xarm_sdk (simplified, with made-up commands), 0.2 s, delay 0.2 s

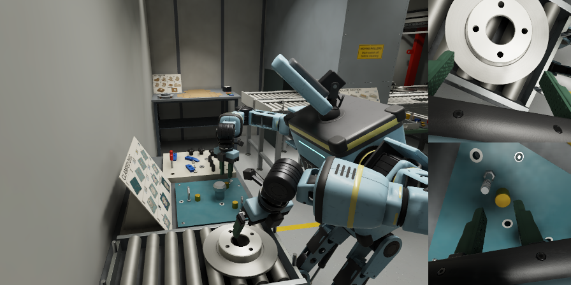R 405 -271 65, 0 0 -100, -61 80 0, 36. L 461 251 169, 9 -45 -89, -98 -20 0, 110. Base. Camera 692 805 622, -20 -92 -34, -98 21 -1
right.set_servo_cartesian([405.0, -271.1, 65.1, -179.9, 0.0, -142.8])
right.set_gripper_position(278)
left.set_servo_cartesian([460.9, 251.4, 168.8, 179.8, -27.0, -78.4])
left.set_gripper_position(850)
base.move(0.0, 0.0, 0.0)

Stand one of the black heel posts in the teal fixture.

right.set_servo_cartesian([414.8, -345.0, 94.4, -179.9, -0.1, -142.9])
left.set_servo_cartesian([460.8, 251.1, 168.9, 179.8, -27.0, -78.4])
base.move(-0.1, 0.0, 0.0)
